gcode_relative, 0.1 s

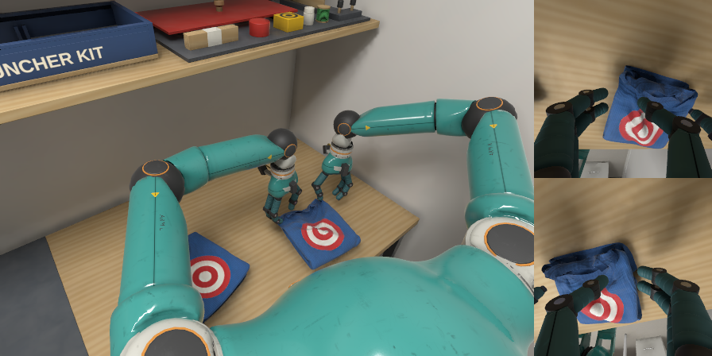R 513 -246 80, -4 8 -100, -1 -100 -8, 40, tips 0 -29 145, 12 28 147, -12 28 146. L 486 -88 86, 1 -10 -99, 40 -91 10, 40, tips 0 29 145, 12 -28 147, -12 -28 146. Base. Camera -79 192 738, 71 -28 -65, -34 -94 3

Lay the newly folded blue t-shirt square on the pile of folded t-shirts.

T1 G91 G1 X-3.3 Y-1.9 Z-2.7 A0.3 B-0.4 C3.2 S39.5
T2 G91 G1 X-3.4 Y-1.0 Z-3.9 A0.3 B-0.9 C-3.1 S40.0
